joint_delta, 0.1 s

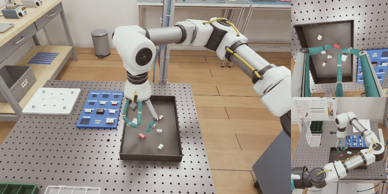R joints 120 68 -102 103 -80 97 -111, 492 -325 968, 1 0 -100, 83 -56 0, 29, tips 0 -40 200, 9 6 199, -10 5 199. Torso joints 263. Base. Camera 452 94 1482, 3 -74 -67, -100 -4 1

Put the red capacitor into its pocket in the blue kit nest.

R472508493511481470496499t500500500i501499500m500500500 B500500500
